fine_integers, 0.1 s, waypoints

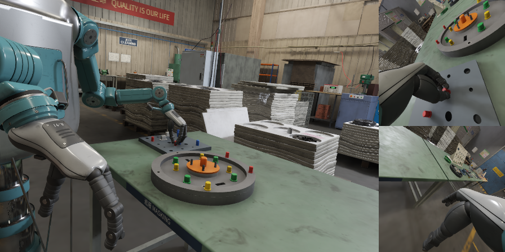R 473 -206 137, 0 0 -100, 100 0 0, 96, tips 15 -12 123, 21 106 124, 4 106 125. L 309 539 40, -1 0 -100, -100 1 1, 5, tips 15 -36 125, 24 -56 126, 7 -57 126. Base. Camera 693 -434 342, -31 93 -21, 94 34 9
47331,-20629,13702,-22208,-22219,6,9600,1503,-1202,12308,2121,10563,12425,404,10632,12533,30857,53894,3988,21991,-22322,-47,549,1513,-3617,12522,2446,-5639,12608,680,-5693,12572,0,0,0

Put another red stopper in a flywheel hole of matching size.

47327,-20632,13804,-22208,-22220,4,9600,1500,-1198,12309,2123,10560,12426,403,10630,12534,30892,53912,3996,21991,-22324,-47,0,1672,-5227,12003,2257,-4943,12360,614,-5235,12334,-9,7,-2
